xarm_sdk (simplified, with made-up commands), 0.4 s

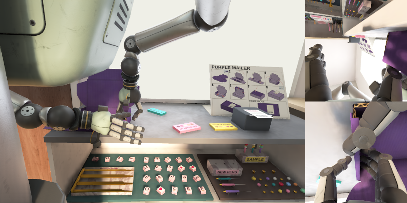R 530 -95 753, 19 5 -98, -1 100 5, 21, tips 0 -21 144, 23 18 147, 0 18 146, -23 18 146. L 385 -126 784, 30 -93 -20, 95 30 4, 126, tips 0 88 138, 23 -87 141, 0 -86 141, -23 -87 141. Base. Camera -163 -166 1029, 96 -4 -28, -4 -100 4
right.set_servo_cartesian([529.7, -95.1, 752.7, 177.2, 11.0, 179.8])
right.set_gripper_position(140)
right.move_thumb(0.0, -20.8, 144.4)
right.move_index(23.0, 18.3, 146.7)
right.move_middle(0.0, 17.7, 146.3)
right.move_ring(-23.0, 17.7, 146.1)
left.set_servo_cartesian([385.1, -126.0, 783.7, 168.6, 78.2, 96.1])
left.set_gripper_position(850)
left.move_thumb(0.0, 88.4, 137.9)
left.move_index(23.0, -86.6, 140.8)
left.move_middle(0.0, -86.5, 140.6)
left.move_ring(-23.0, -87.0, 140.5)
base.move(0.0, 0.0, 0.0)

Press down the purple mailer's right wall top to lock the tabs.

right.set_servo_cartesian([529.4, -95.8, 786.0, 169.7, 16.9, 180.1])
right.set_gripper_position(160)
right.move_thumb(0.0, -22.4, 144.3)
right.move_index(23.0, 19.4, 146.7)
right.move_middle(0.0, 19.0, 146.4)
right.move_ring(-23.0, 19.0, 146.1)
left.set_servo_cartesian([383.4, -124.4, 775.6, 181.3, 78.0, 108.7])
left.move_thumb(0.0, 87.1, 138.8)
left.move_ring(-23.0, -87.6, 139.8)
base.move(-0.1, -0.2, 0.0)
